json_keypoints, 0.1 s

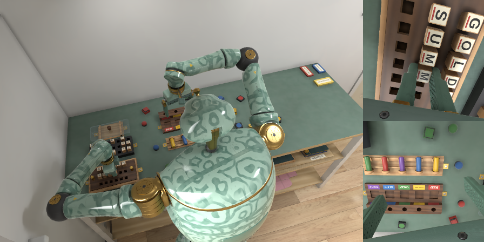R 410 -37 319, 0 0 -100, 0 100 0, 110. L 431 338 45, 1 1 -100, 97 -24 1, 18. Base. Camera -276 251 1140, 58 -25 -77, -46 -88 -6
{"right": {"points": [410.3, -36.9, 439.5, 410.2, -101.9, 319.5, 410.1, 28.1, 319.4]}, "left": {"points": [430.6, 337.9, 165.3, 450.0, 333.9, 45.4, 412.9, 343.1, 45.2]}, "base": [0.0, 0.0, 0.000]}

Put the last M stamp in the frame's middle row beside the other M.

{"right": {"points": [410.5, -37.0, 439.4, 410.4, -102.0, 319.4, 410.4, 28.0, 319.4]}, "left": {"points": [430.9, 337.8, 164.8, 457.7, 332.2, 44.9, 406.1, 345.0, 44.6]}, "base": [-0.1, 0.0, 0.000]}
